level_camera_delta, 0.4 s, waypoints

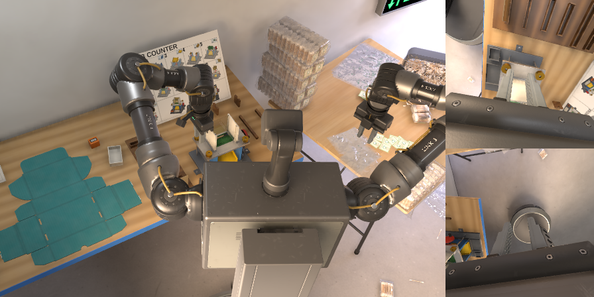R 543 1245 1110, 0 100 0, 73 0 -68, 29. L -9 1357 1181, 1 100 0, -50 0 87, 23. Base. Camera 1557, 4 77 64, 100 -5 0

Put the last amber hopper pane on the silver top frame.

R500500500 L423597388499500500500 B500500500
